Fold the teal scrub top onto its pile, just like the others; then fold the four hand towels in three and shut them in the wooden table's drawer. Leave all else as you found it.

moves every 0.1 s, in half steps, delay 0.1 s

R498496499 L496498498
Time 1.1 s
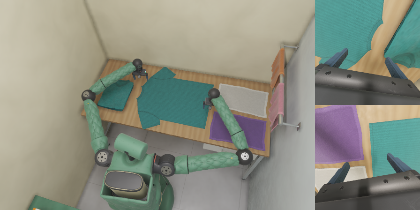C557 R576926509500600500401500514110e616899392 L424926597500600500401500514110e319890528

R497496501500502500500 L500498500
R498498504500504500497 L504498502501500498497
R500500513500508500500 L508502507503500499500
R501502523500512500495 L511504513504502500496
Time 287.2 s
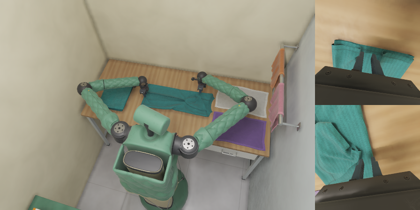C557 R562954576500600499527501596023e633864476 L430959576500600498527502596022e316871533

R507462499503500499500 L506464501503500499500
R505476498 L503478499
L501488498
R501494498
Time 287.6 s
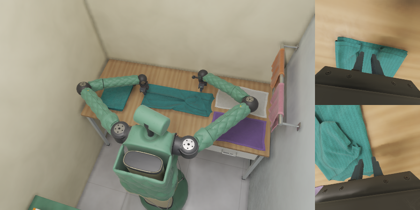C557 R563949576500600500527500596025e634862474 L431954576500600500527500596022e315869533

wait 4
R499496497
hold
R499498497
hold
hold
R501494498500498500500 L505492496500498500503
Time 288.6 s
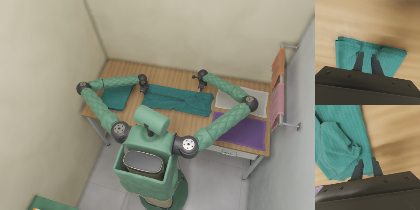C557 R563949576500600500527500596025e633862475 L431954576500600499527500596022e315869533

R502490496500496500500 L511486492
R503482495500492500500 L520474488502494501500
R506476494500488500500 L528464481502492501500
R508468493500484500500 L537452475500488500500
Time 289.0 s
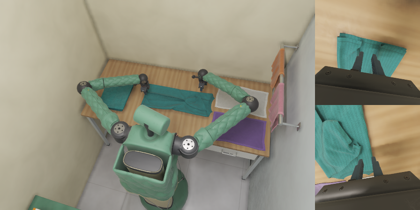C557 R564945575500600500520500598025e634861474 L436948574500600500522500597025e317868535

R509462491500482500503 L546444470500486500503
R512458491500478500500e499484497 L558436465500482500500e543476535
R514458492500474500500 L567436461500480500500e552474538
R514460492500472500500 L572444460500478500500e564480542
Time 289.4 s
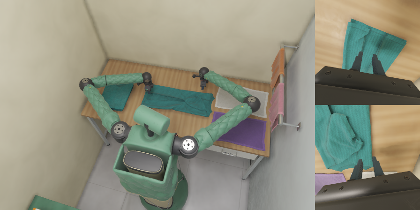C557 R566938574500600500505500600028e635857471 L447937568500600500510500599028e325863540

R512466491500470500505 L574456456500478500504e570486543
R512474491500470500500 L578468454498474499500e574484543
R512480491500470500500 L581476456498472499500
R512482491500470500500 L580480457500472500500
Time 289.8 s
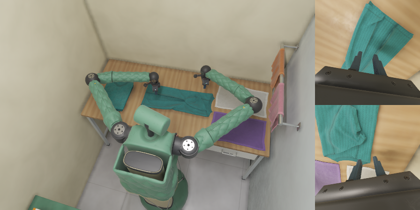C557 R569932572500600500479500598033e637855468 L466929558500600500488500599032e339859549

R512480491500470500504 L581482456500470500505
R512482491500470500500 L581484456500470500500
R511484492500470500500 L584486455500470500500e594490536
R511486492500470500500 L587486454501470498500
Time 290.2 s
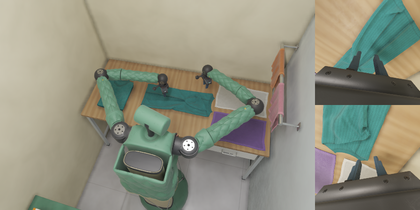C557 R572929571500600500457500590037e639855465 L485926549500600500466500594037e358856557

R509486491500472500504 L584486455501470498504
R509486491500472500500e499498502 L584488455498470499500
R509488491500470500500 L583490457498470499500
R508490490501470498500 L581492456500470500500e601496516
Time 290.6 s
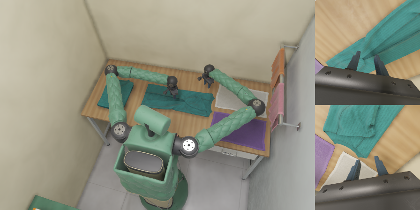C557 R575927569500600500438500579041e640854462 L504924540500600500445500584041e379854563

R508494490500470500504 L581494456501470498504e603496511
R508494490500472500500 L578494458501472498500e594502508
R508496490500472500500 L579496456500472500500e593504505
R506496489500472500500 L575500459498470499500e593506501
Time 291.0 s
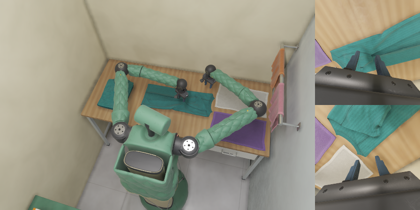C557 R577927568500600500422500563045e641855460 L522924531499600500428500570045e400852565

R506498489500472500503 L575502459501468498500
R504502489501474498500 L575504459501468498500
R503506486499474497500 L573510458501470498503
R503506486498474499500 L569514461501470498500
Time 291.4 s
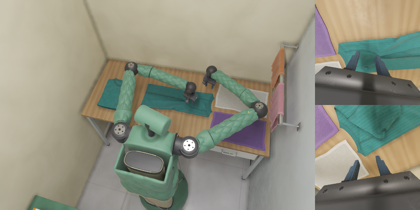C557 R578928566501600500412500548048e643855458 L537926524500600500415500553048e419853564

R503506486500476500500 L569516462500470500500e585514487
R503508486500480500500 L558514465498474499500
R502506488500482500500 L549510470501478498500
R499506490500484500500 L538510477501482498500
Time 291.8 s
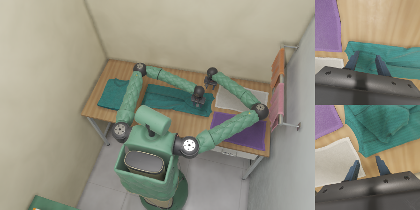C557 R580930563500600500405500532048e644857455 L552930516500600500406499533048e435854562

R498504492500488500503 L530508482501486498503
R497502494500492500500 L520504488500490500500
R497500496 L509500491
R499498497500498500500 L503500495499498497500
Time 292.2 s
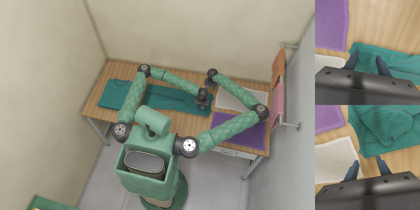C557 R580931562500600500404500527051e644858454 L557931514499600500404499527051e441856560

hold
R496496498 L496496498500500500500
L496496498
hold
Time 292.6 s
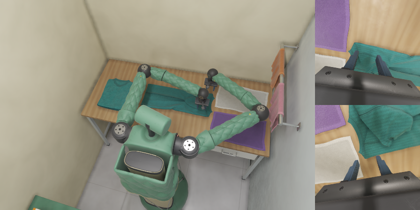C557 R580931562500600500404500527051e644858454 L557931514500600500404500527051e441856560

L498498499
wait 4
R496496500 L496496500
L494496499
R496496500
L496498498
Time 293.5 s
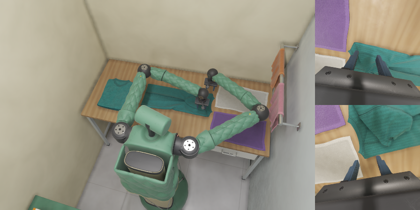C557 R580931562500600500404500527051e644858455 L556931514500600500404500527051e441856560

R496496498
hold
R498498499 L499500497
R501504503 L505506498
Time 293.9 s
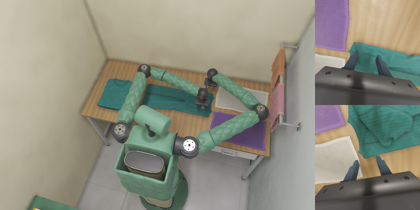C557 R580931562500600500404500527051e644858455 L556931514500600500404500527051e441856560

R506516506e495508513 L514514499502500501497
R512528511501500503500e495512513 L527528501501500503500
R517538519503500504497 L536540501501500503500e546528486
R519548520503500504500 L540546501503500504500
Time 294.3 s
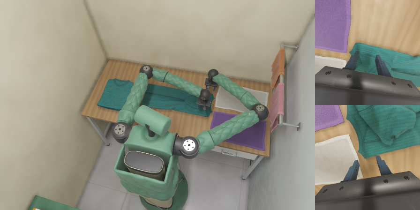C557 R583938565498600500404498527051e644860456 L562938514498600500404498527048e447860559

R517546519503500504500 L538546502503500504500
R515546518503500504500 L534548500503500504500
R510542515503500504500 L528546499503500504500
R508544511502500505500 L521542500501500503500
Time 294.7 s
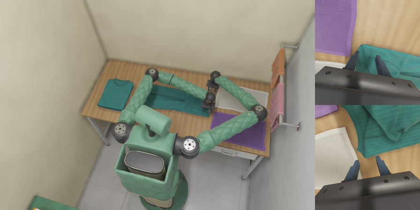C557 R586949569495600501404495526048e643865457 L570949515494600502404494527048e457866555

R505542507 L513542500501500503500e532530488
R503542504501500503497 L506542501503500504500
R501540503501500503497 L503540499
R499540502 L500540500
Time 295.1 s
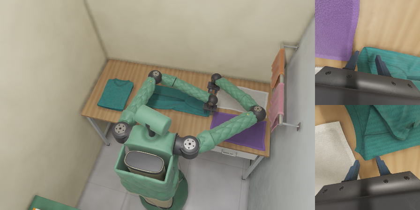C557 R588959571492600502404492526048e643870458 L573959516492600502404491527048e461870553

R497536501 L497538501
R496532500503500499497 L497532501
R496526498 L498524499
R496514498500500500500 L497516496
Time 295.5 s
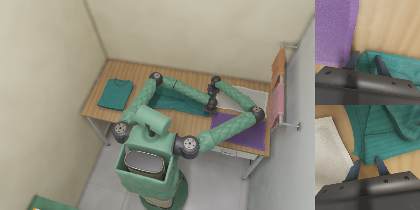C557 R588967571492600503404492526045e642874459 L573967516492600502404491527048e462875553

R496506498e492508514 L496508498
Re494504515
R498498499 L498498499e506508497
hold
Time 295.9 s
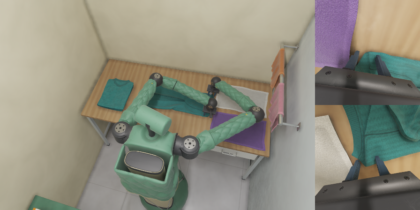C557 R587968571492600502404492526045e642873460 L572968516492600502404492527048e462876553

hold
hold
hold
R496496500500500500495 L496498500500500500493
R493496501500500500490 L493498501500500500487
